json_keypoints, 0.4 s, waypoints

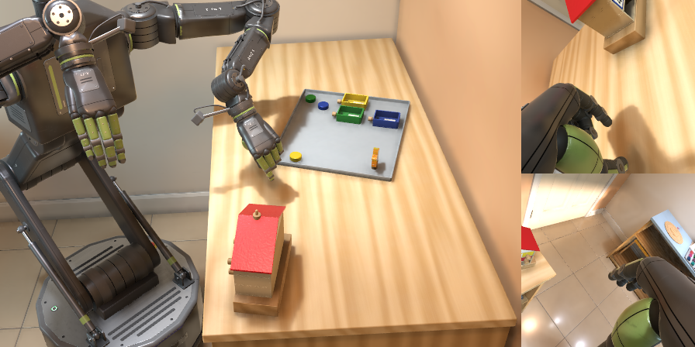R 472 -161 360, -1 0 -100, 94 -34 -1, 96, tips 15 -12 123, 21 106 124, 4 106 125, -13 107 122, -28 104 102. L 461 235 64, 11 24 -96, -94 35 -2, 26, tips 15 -18 125, 16 -75 126, 6 -44 74, -10 -40 67, -21 -40 59. Base. Camera 1353 -618 1000, -58 54 -61, 71 71 -4
{"right": {"points": [473.0, -160.7, 480.2, 417.8, -141.0, 360.6, 526.9, -180.3, 359.9], "thumb": [15.0, -12.0, 123.1], "index": [21.1, 105.6, 124.2], "middle": [4.0, 106.3, 125.3], "ring": [-12.5, 106.7, 121.6], "little": [-28.1, 104.4, 102.2]}, "left": {"points": [447.7, 206.3, 179.8, 439.2, 243.3, 63.7, 482.5, 227.4, 64.6], "thumb": [15.1, -18.0, 124.7], "index": [15.6, -74.7, 125.8], "middle": [6.2, -43.6, 74.4], "ring": [-10.0, -40.1, 66.6], "little": [-21.1, -39.5, 59.1]}, "base": [0.0, 0.0, 0.000]}

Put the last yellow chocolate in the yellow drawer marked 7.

{"right": {"points": [473.1, -160.3, 480.1, 417.9, -140.5, 360.4, 527.0, -179.8, 359.8]}, "left": {"points": [428.6, 378.7, 172.1, 406.1, 381.6, 52.1, 451.6, 377.4, 52.2], "thumb": [15.3, -18.0, 124.8], "index": [15.5, -74.8, 125.8], "middle": [6.5, -43.6, 74.2], "ring": [-9.9, -40.2, 66.1], "little": [-20.8, -39.5, 59.1]}}
